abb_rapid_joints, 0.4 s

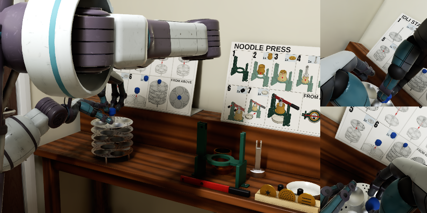R joints 96 21 -97 96 49 -88 101, 732 37 203, 0 1 -100, 93 -38 0, 28, tips 16 34 153, 34 81 154, 10 86 155. L joints 18 16 -21 115 -5 -44 95, 711 56 177, 60 -70 -38, -78 -62 -8, 118, tips 20 12 152, 34 -126 155, 9 -128 155. Torso joints 557. Base. Camera -841 -627 625, 93 28 -24, 29 -96 1
T_ROB_R: MoveAbsJ [95.6,21.4,-97.3,96.2,48.7,-87.7,101.3], vmax, fine, tool0;
T_ROB_R: g_MoveTo 28.5;
T_ROB_R: Set_thumb [16.3,34.3,152.5];
T_ROB_R: Set_index [34.0,80.6,153.6];
T_ROB_R: Set_middle [9.8,85.8,155.1];
T_ROB_L: MoveAbsJ [17.7,16.1,-21.0,114.7,-4.9,-43.5,95.2], vmax, fine, tool0;
T_ROB_L: g_MoveTo 118.5;
T_ROB_L: Set_thumb [20.1,11.7,152.4];
T_ROB_L: Set_index [33.9,-126.3,154.9];
T_ROB_L: Set_middle [8.6,-127.9,154.8];
Set_torso [556.7];
Set_base [0.0,0.0,0.0];

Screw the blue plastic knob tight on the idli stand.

T_ROB_R: MoveAbsJ [97.7,30.0,-94.2,107.7,49.9,-88.1,104.2], vmax, fine, tool0;
T_ROB_R: g_MoveTo 46.9;
T_ROB_R: Set_thumb [20.4,23.5,152.5];
T_ROB_R: Set_index [34.0,90.6,154.5];
T_ROB_R: Set_middle [9.3,92.5,154.6];
T_ROB_L: MoveAbsJ [11.4,23.4,-16.9,122.7,-0.1,-43.9,96.0], vmax, fine, tool0;
T_ROB_L: g_MoveTo 116.2;
T_ROB_L: Set_thumb [20.8,10.1,153.0];
T_ROB_L: Set_index [33.8,-125.6,154.9];
T_ROB_L: Set_middle [8.8,-126.4,154.8];
Set_base [0.1,0.1,0.0];
